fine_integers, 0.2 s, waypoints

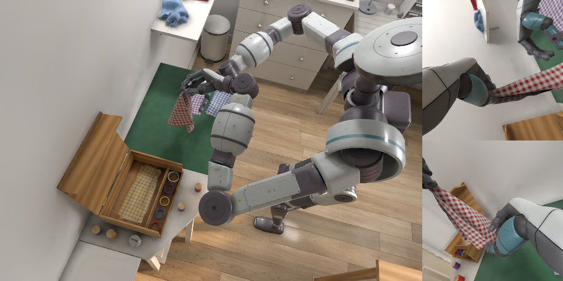R 652 -44 192, -10 93 -36, 99 11 2, 29, tips 21 33 153, 30 82 155, 5 83 155. L 673 33 396, 76 50 -42, -55 84 0, 0, tips 21 -50 155, 30 -67 156, 6 -62 155. Base. Camera 440 741 1328, 7 -49 -87, -95 -29 9
65205,-4426,19183,-13708,-15475,-9614,2854,2130,3347,15336,2980,8216,15480,543,8266,15484,67282,3301,39588,-5775,19403,3686,0,2064,-4983,15469,3026,-6664,15600,590,-6214,15547,0,0,0

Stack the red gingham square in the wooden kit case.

65105,-2964,18589,-13211,-15652,-9088,2864,2109,3405,15317,2978,8222,15478,540,8272,15481,67307,3286,39598,-5892,19439,3652,0,2235,-6398,15086,2946,-5763,15298,615,-5819,15369,7,-25,1
